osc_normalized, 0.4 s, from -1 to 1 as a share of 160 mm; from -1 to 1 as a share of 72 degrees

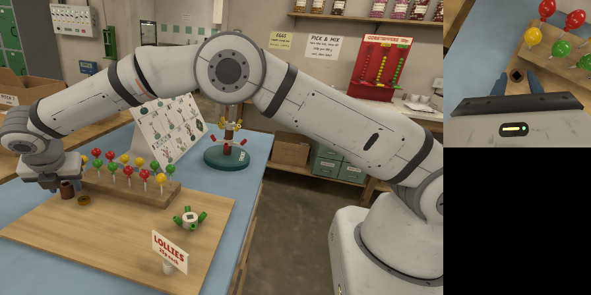R 815 68 42, 26 -43 -87, -85 -52 0, 43. Base. Camera 322 466 421, 23 -88 -42, -95 -29 8

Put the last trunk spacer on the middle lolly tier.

[0.009, -0.022, -0.033, 0.000, 0.000, 0.000, 0.94, 0.000, 0.000, 0.000]
